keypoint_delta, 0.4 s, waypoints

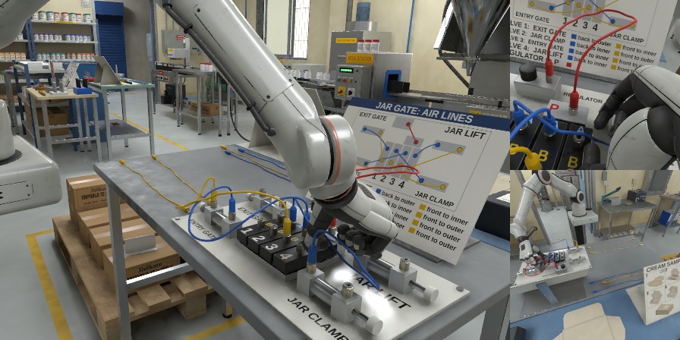R 146 345 658, -17 91 38, 90 -1 45, 11, tips 24 44 155, 25 90 156, 9 61 105, -14 57 94, -30 55 85. Base. Camera 390, 1 29 96, 100 -2 0

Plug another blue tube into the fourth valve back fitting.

R499502500506500503494500497t500505500i500495501m499500500r500500500l501500499 B500500500
